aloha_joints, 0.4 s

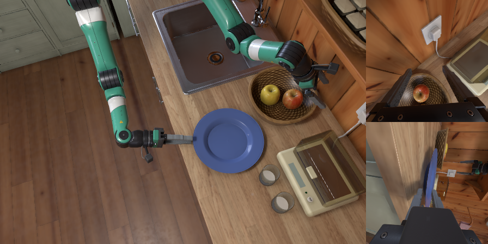R joints 4 29 54 -102 77 -5, 468 -2 941, 27 94 -23, 6 22 97, 24. L joints 13 60 68 149 100 26, 533 455 1118, 25 59 -77, 82 -55 -15, 80. Torso joints 554. Base. Camera 880 -99 1940, -44 9 -89, 31 95 -6
[0.235, 1.046, 1.188, 2.592, 1.743, 0.461, 1.00, 0.075, 0.503, 0.936, -1.775, 1.345, -0.086, 0.30, 0.554, 0.000, 0.000, 0.000]

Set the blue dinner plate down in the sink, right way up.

[0.236, 1.046, 1.188, 2.594, 1.744, 0.460, 1.00, -0.018, 0.559, 0.823, -1.750, 1.243, -0.125, 0.30, 0.554, 0.000, 0.000, 0.000]
